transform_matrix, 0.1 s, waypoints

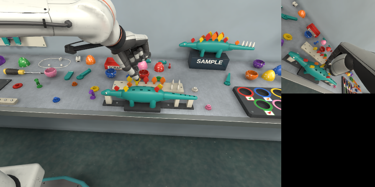R 334 -513 150, -1 -35 -94, 97 -25 8, 0, tips 22 58 176, 23 77 178, 9 64 89, -14 61 80, -31 59 72. Base. Camera -174 -465 491, 75 -10 -65, -12 -99 1
matrix: 0.260 0.966 -0.014 0.334 0.905 -0.248 -0.345 -0.513 -0.337 0.077 -0.938 0.150; gripper: 0.000; thumb: 0.022 0.058 0.176; index: 0.023 0.077 0.178; middle: 0.009 0.064 0.089; ring: -0.014 0.061 0.080; little: -0.031 0.059 0.072
base: 0.000 0.000 0.000

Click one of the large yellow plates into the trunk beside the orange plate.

matrix: 0.250 0.968 -0.004 0.336 0.907 -0.236 -0.348 -0.515 -0.338 0.083 -0.937 0.146; thumb: 0.028 0.102 0.153; index: 0.032 0.034 0.153; ring: -0.014 0.061 0.079
